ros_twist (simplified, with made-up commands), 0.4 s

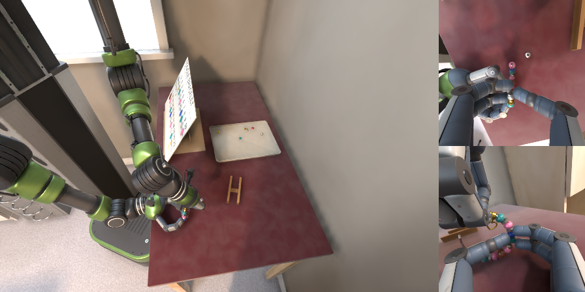R 443 -102 35, 100 -1 -7, -2 -99 -17, 5, tips 0 -11 129, 12 10 130, -12 11 130. L 439 -67 71, -9 16 -98, 99 7 -8, 2, tips 0 10 129, 12 -7 130, -12 -11 131. Base. Camera 625 -303 732, -20 61 -77, 94 35 2

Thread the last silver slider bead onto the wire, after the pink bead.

right_twist: {linear: {x: 0.000, y: -0.013, z: 0.005}, angular: {x: -0.08, y: -0.04, z: 0.14}}
right_gripper: {position: 0.000}
right_thumb: {thumb_x: 0.000, thumb_y: 0.000, thumb_z: 0.000}
right_index: {index_x: 0.000, index_y: 0.000, index_z: 0.000}
right_middle: {middle_x: 0.000, middle_y: 0.000, middle_z: 0.000}
left_twist: {linear: {x: 0.000, y: -0.011, z: 0.002}, angular: {x: -0.09, y: -0.02, z: 0.00}}
left_gripper: {position: 0.000}
left_thumb: {thumb_x: 0.000, thumb_y: 0.000, thumb_z: 0.000}
left_index: {index_x: 0.000, index_y: 0.000, index_z: 0.000}
left_middle: {middle_x: 0.000, middle_y: 0.000, middle_z: 0.000}
cmd_vel: {linear: {x: 0.000, y: 0.000}, angular: {z: 0.000}}
